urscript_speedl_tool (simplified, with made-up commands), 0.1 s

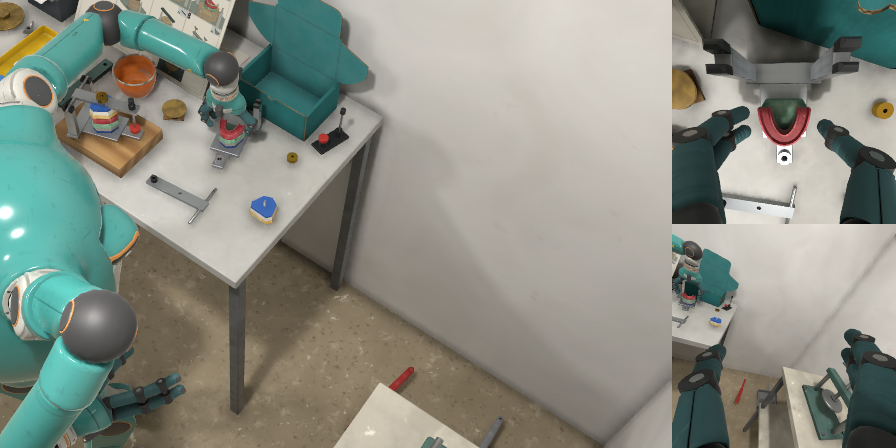R -173 1282 576, 73 9 67, 61 -52 -60, 126, tips 0 -75 146, 12 74 147, -12 74 147. L -98 1560 1320, 5 98 19, 94 2 -35, 74, tips 0 46 145, 12 -46 147, -12 -45 146. Base. Camera 1629, 8 83 56, 100 -10 0

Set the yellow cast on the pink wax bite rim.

right: speedl(in_tool([0.000, 0.000, 0.000, 0.00, 0.00, 0.00]), a=5)
right: rq_move(0)
right: set_thumb([0.000, 0.000, 0.000])
right: set_index([0.000, 0.000, 0.000])
right: set_middle([0.000, 0.000, 0.000])
left: speedl(in_tool([0.007, -0.001, -0.079, 0.00, 0.00, 0.00]), a=5)
left: rq_move(103)
left: set_thumb([0.000, 0.000, 0.000])
left: set_index([0.000, 0.000, 0.000])
left: set_middle([0.000, 0.000, 0.000])
set_base([0.000, 0.000, 0.00])
